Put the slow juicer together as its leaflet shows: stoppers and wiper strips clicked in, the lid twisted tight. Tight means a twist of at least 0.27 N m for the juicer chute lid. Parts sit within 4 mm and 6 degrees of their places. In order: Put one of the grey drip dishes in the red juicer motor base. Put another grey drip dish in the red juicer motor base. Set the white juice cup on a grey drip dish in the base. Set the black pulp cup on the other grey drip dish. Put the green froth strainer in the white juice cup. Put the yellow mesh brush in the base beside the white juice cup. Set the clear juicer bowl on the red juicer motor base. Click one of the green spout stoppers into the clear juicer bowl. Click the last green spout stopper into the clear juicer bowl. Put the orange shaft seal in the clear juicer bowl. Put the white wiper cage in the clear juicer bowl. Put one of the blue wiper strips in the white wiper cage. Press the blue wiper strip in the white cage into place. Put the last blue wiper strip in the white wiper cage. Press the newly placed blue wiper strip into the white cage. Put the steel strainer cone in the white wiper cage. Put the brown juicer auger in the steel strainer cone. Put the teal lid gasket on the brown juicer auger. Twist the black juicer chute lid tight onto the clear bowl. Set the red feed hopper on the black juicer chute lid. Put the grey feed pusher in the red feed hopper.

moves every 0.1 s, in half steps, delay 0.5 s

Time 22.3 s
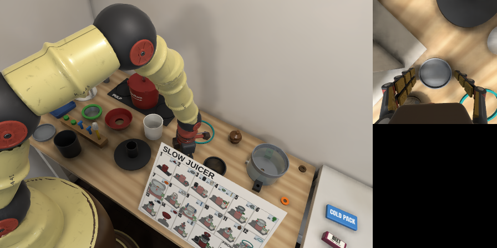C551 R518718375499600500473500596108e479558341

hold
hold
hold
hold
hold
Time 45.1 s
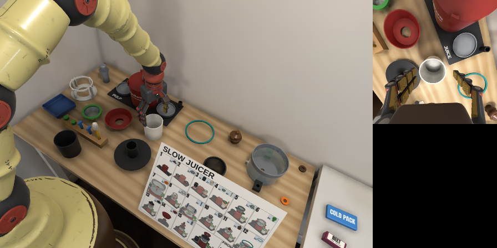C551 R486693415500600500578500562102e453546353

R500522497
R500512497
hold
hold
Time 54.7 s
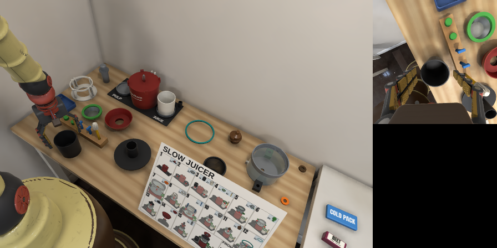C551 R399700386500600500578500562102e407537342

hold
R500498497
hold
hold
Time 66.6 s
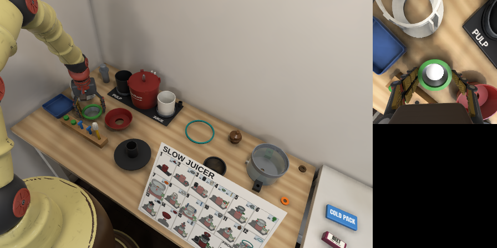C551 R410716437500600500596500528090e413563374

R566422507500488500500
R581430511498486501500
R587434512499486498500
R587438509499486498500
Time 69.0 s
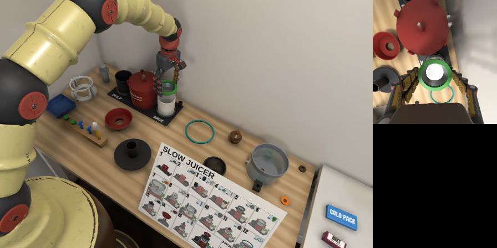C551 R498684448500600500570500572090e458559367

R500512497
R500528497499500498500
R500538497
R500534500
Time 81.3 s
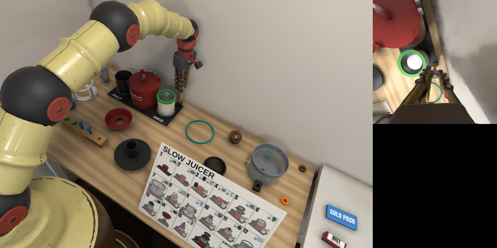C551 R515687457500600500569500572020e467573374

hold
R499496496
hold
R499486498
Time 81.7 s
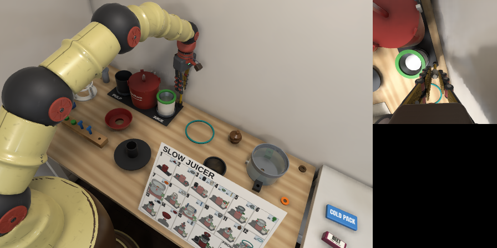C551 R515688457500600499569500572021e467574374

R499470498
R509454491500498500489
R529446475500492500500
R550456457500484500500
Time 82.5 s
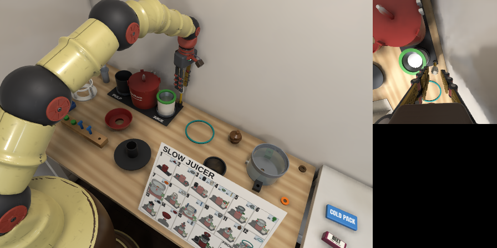C551 R517681455500600500567500574034e468569371

R581504435500474500500
R580502433500476500500
R580502433499476498500
R581504435500474497500
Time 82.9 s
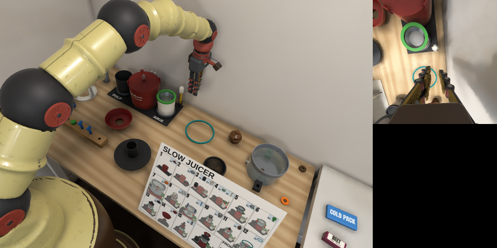C551 R534679442499600500553500585023e476568365

R580504436502474499500
R580502436500474500500
R580502436499474498500
R580504436500474497500
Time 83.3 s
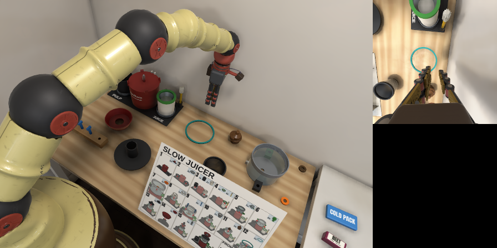C551 R553681428499600500536501593023e486570358

R579504435502476499500
R581502435502476499500
R581504435499474498500
R578504437499474498500
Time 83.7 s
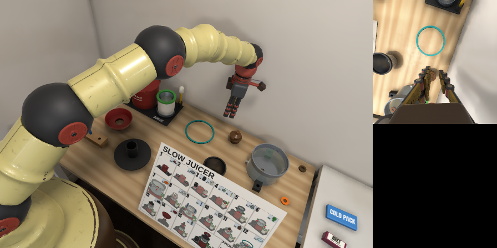C551 R571682414499600500516500599023e495574352

R572504442502476499500
R560506450502480499500
R541510464500486497500
R519512479499492498500
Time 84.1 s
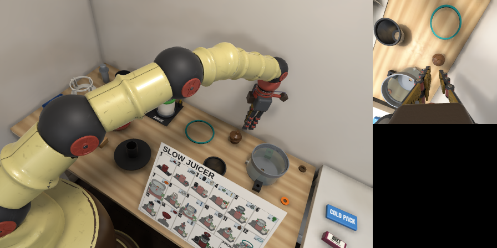C551 R592684398499600500494500600023e505583345

R506508488
R499504496
R497498500500500497500
hold
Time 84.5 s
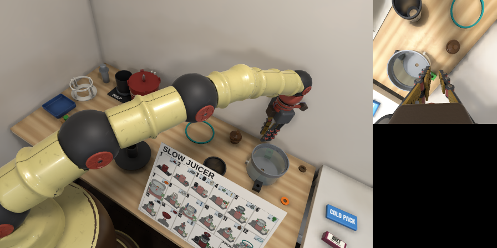C551 R604687389499600501481499598023e513593340

hold
hold
R486510490
R478524486500498500500
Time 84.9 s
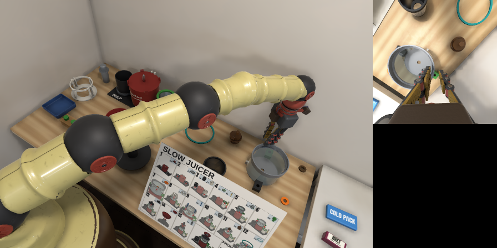C551 R605688388500600500480500598023e514596340

R482530488
R491526494
R496520498
R497510500
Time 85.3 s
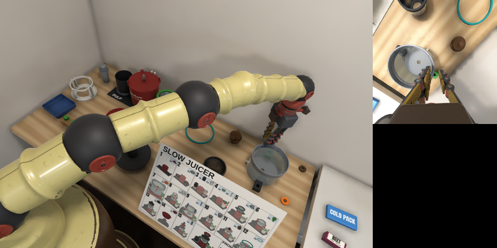C551 R604689388500600500480500598023e513594339

hold
R494496499
hold
R496496498500500500477
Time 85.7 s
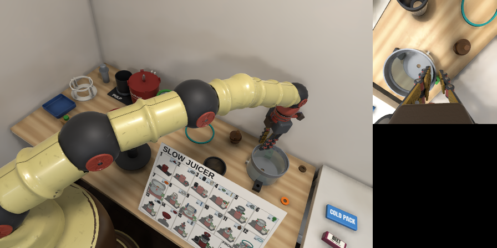C551 R602696387500600500479500598023e513595339

hold
hold
R496496498
hold
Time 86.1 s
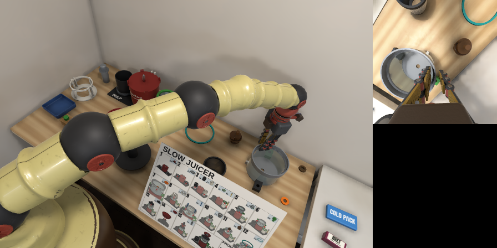C551 R602697387500600500479500598023e513595339

hold
hold
hold
hold
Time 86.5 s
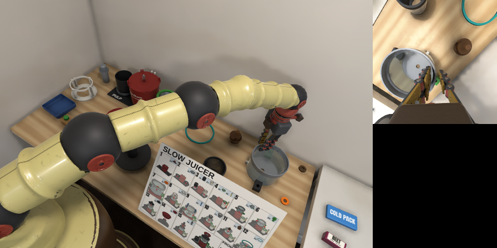C551 R602697387500600500480500598018e513596339

hold
hold
hold
hold
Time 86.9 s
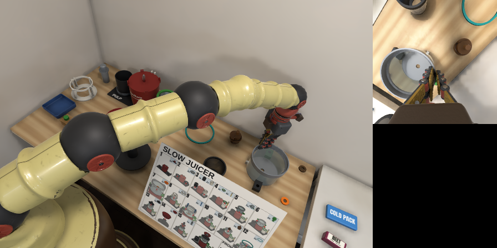C551 R602697387500600500479500598006e513596339

hold
R492496499
hold
R493496497
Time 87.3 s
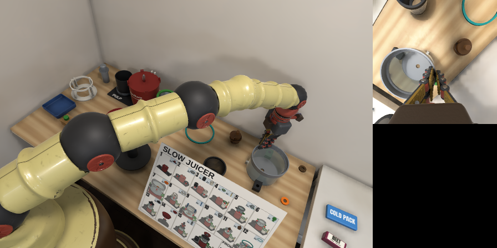C551 R602697387500600500479500598006e513596339

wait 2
R491476501
R483454507500502500500
R465428520499512498500
R444416532499522498500
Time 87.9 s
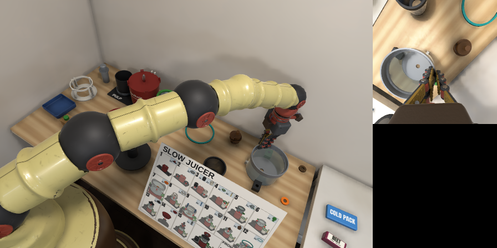C551 R602697387500600500479500598006e513595339

R432416543499526498500
R425424550498528501500
R420440554497532502500
R417450556498534501500
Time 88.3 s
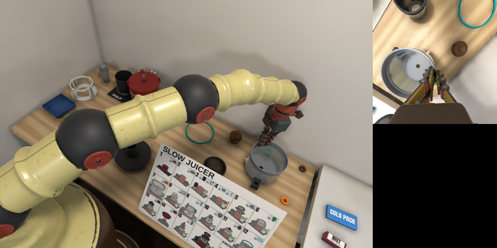C551 R598690389500600501483499599006e510587339

R412460560498536501500
R411460561498536501500
R408464560498536501500
R408466560498534501500
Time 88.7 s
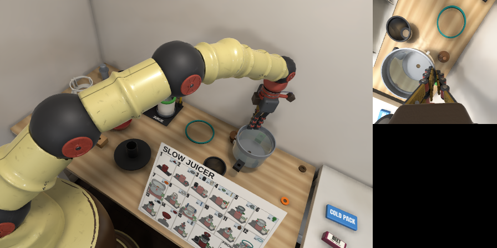C551 R580673401500600501509499600006e500571343

R409466559498534501500
R411466561498536501500
R411466561498536501500
R408468560498536501500
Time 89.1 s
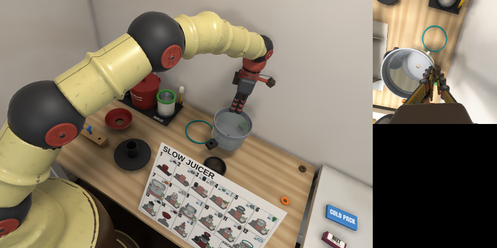C551 R564667413500600501533499594006e488561348

R408466560498536501500
R409466559498534501500
R409466559498534501500
R409466559498536501500
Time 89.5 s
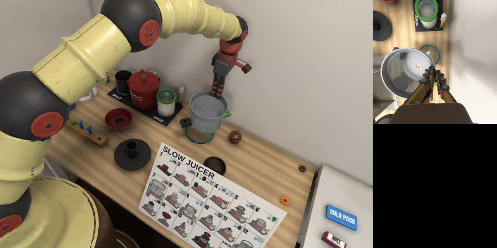C551 R544661427500600501557499582006e477555353

R411468561501536502500
R411470561501536502500
R412472560500536503500
R414476558498534501500
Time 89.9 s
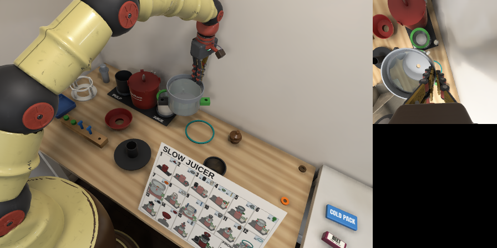C551 R525655440500600501577499564006e467551358

R414482556500532500500
R421488551501532502500
R442494536500524503500
R468502520500514503500
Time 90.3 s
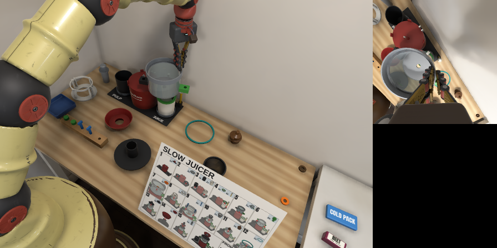C551 R506649454500600501592499540006e458550363

R486506508
R494506499
R498502497
hold
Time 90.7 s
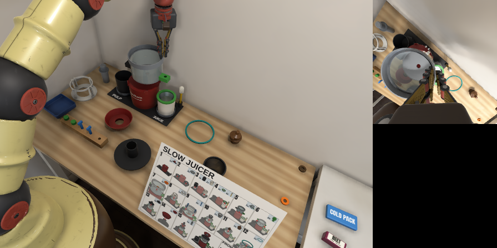C551 R489648466501600501598499518006e450553369

hold
hold
hold
hold
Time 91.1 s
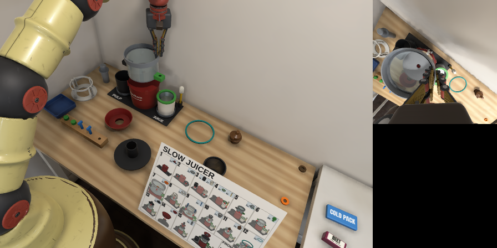C551 R487650467501600501599499516006e450554371

R504494495
R507494495500500503500
hold
R502494496
hold
R501492494501500502500
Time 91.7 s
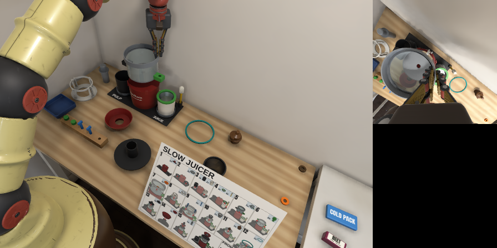C551 R487650467501600501599499516006e450554371

hold
hold
R500496497
hold
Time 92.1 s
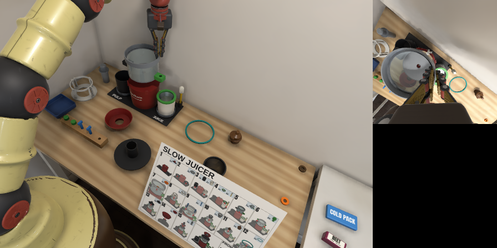C551 R487650467500600501599500516006e450554371

hold
R502504496501500504500
R505514497501500509500
R507518495
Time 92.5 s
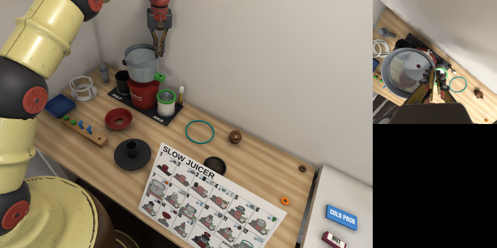C551 R488650467500600501599500516006e450554371

R505512497
R499512496
R497516495
R499522496
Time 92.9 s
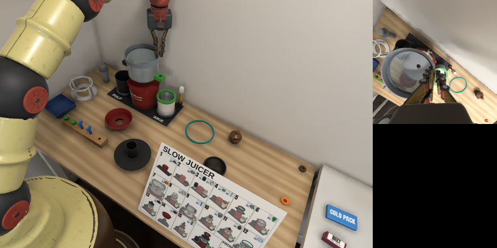C551 R487651467499600501599501516006e451555371

R500526497
R502520496
R499510496
R499500496
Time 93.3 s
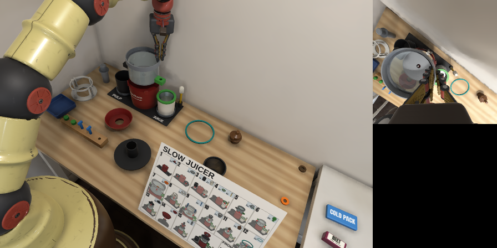C551 R488656467497600502599503516006e452557372

hold
hold
hold
R503498498
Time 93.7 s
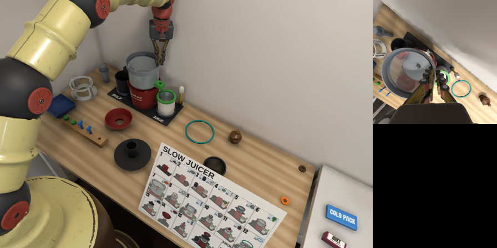C551 R488662467497600501599503516006e452559373

R502504496500500500513
hold
hold
hold
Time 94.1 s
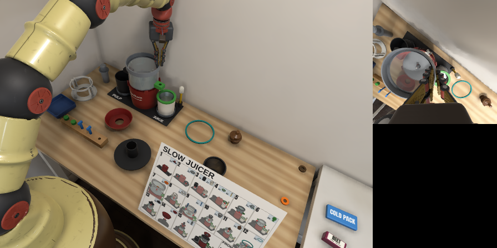C551 R488662467497600501599503516006e452559373

R500498497
hold
R500494497
R500474497
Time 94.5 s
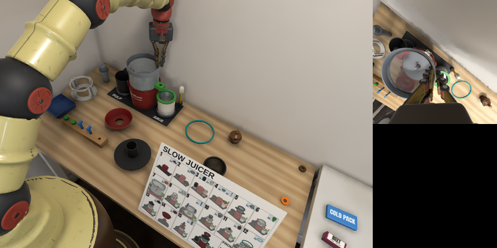C551 R488663467498600502599502516008e452559373

R497454495501500502515
R476442483502494499500
R453446467500486500500
R426464457500480500500
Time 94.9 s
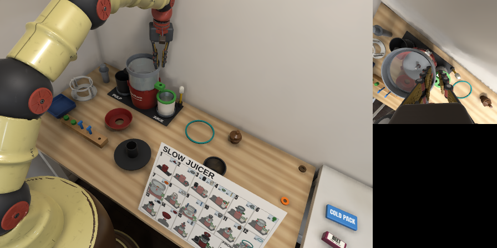C551 R488662467497600501599503516019e452559373

R410490449499474498500
R402502444499472498500
R402504444498472501500
R405508445498472501500
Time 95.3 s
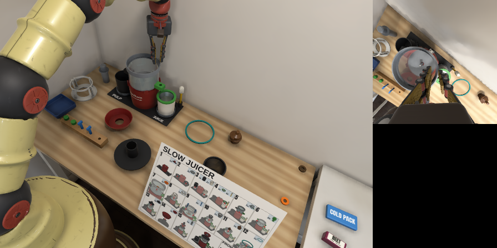C551 R483653464497600502598502521021e449551368

R406516444498472501500
R409528447498474501500
R413542449498476501500
R418554450500478500500
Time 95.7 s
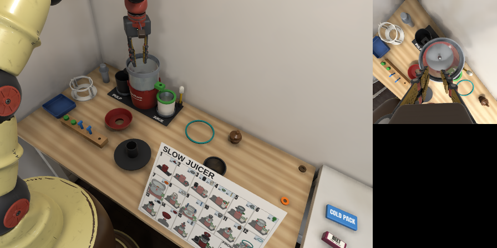C551 R462652453498600502592501540034e438540359

R423560454500478500500
R423562454500478500500
R423564454500478500500
R423564454500478500500
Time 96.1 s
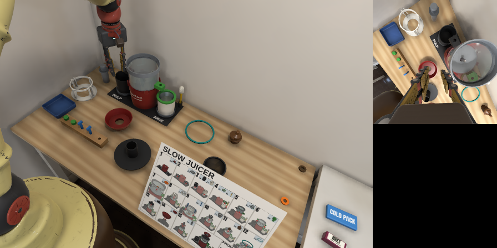C551 R442660442499600500582501557034e428535353

R424564455500478500500
R424564455500478503500
R424562455500478503500
R427562456500478500500
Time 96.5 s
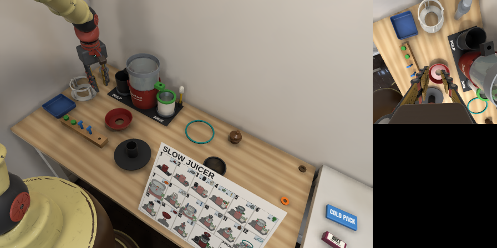C551 R424674432500600500571500570034e421536352

R432558460500480500500
R451548469501486502500
R471538479501492502500
R487522489501496502500
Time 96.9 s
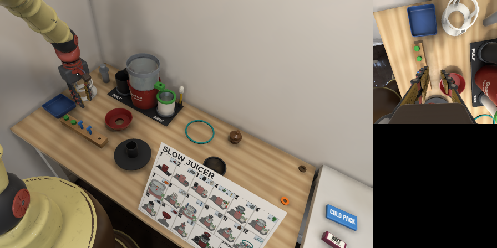C551 R407689424500600500559500581034e413541355

R497512495
hold
R500498497
R499496498
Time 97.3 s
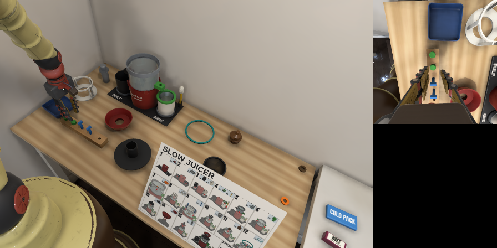C551 R396701417501600500549500587034e406546357

hold
hold
hold
hold
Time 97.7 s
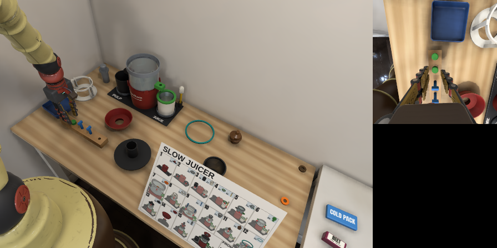C551 R395703417500600500548500587034e405547358

R502496499
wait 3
R502512499
R502526499
R500530497
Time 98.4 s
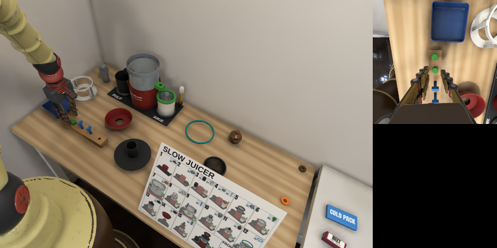C551 R395703417500600500549500587034e405547358

R499524498
R500516497
R502506499
hold
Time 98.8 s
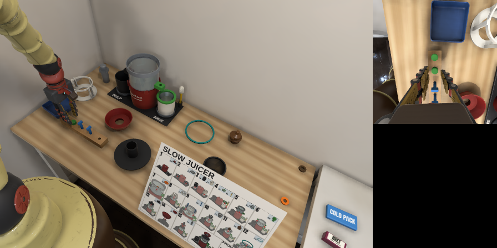C551 R395706417500600500549500587034e405549360

R500498497
R500498497500500500476
hold
hold
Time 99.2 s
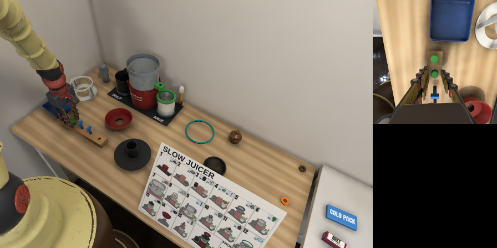C551 R395710417500600500549500587034e405552362

hold
hold
hold
hold
hold
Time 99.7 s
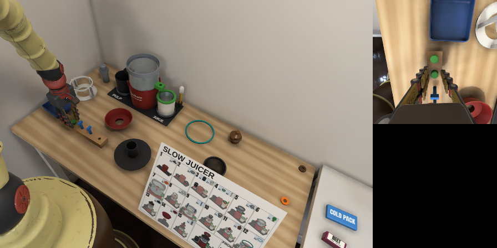C551 R395711417500600500549500587030e404552363

hold
hold
hold
hold
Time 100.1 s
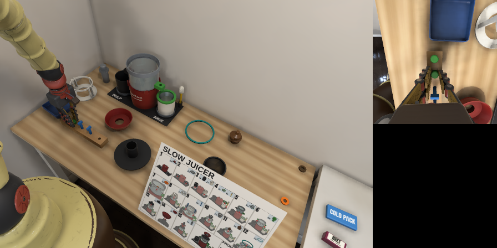C551 R395711417500600500549500587020e404552363

R500476497
R503454498
R513428501
R526416506500498500500
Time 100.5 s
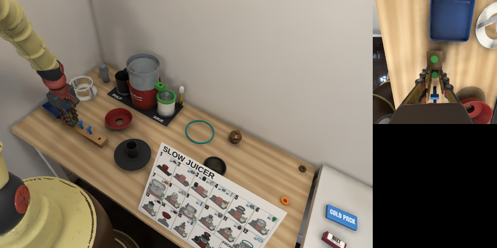C551 R395711417500600500549500587019e404552363

R550418519500494500500
R570428526497492500500
R581434531498492501500
R585438530500494500500
